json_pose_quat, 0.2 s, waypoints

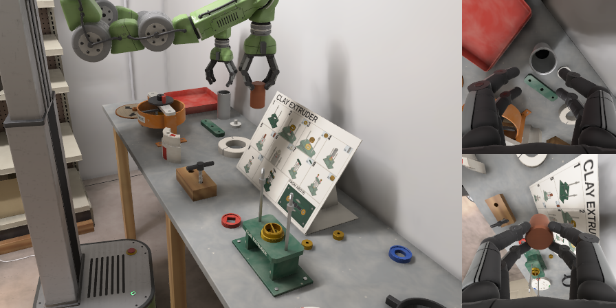R 579 -227 337, 0 0 -100, 100 -8 0, 25, tips 19 -20 147, 18 22 146, -18 23 146, -18 -22 146. L 577 310 172, -2 -1 -100, 83 -55 -1, 60, tips 19 38 147, 18 -38 147, -18 -37 147, -18 38 147. Base. Camera 208 -1447 756, 21 86 -46, 97 -22 2
{"right": {"position": [0.579, -0.227, 0.337], "rotation": [0.001, 0.734, 0.679, 0.000], "gripper": 0.025, "thumb": [0.019, -0.020, 0.147], "index": [0.018, 0.022, 0.146], "middle": [-0.018, 0.023, 0.146], "ring": [-0.018, -0.022, 0.146]}, "left": {"position": [0.577, 0.310, 0.172], "rotation": [0.002, -0.881, -0.473, 0.009], "gripper": 0.060, "thumb": [0.019, 0.038, 0.147], "index": [0.018, -0.038, 0.147], "middle": [-0.018, -0.037, 0.147], "ring": [-0.018, 0.038, 0.147]}, "base": [0.000, 0.000, 0.000]}

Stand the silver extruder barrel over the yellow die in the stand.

{"right": {"position": [0.579, -0.227, 0.338], "gripper": 0.010, "thumb": [0.019, -0.012, 0.144], "index": [0.018, 0.010, 0.142], "middle": [-0.018, 0.008, 0.141], "ring": [-0.018, -0.008, 0.142]}, "left": {"position": [0.594, 0.326, 0.162], "rotation": [0.001, -0.881, -0.473, 0.002], "thumb": [0.019, 0.037, 0.147]}}
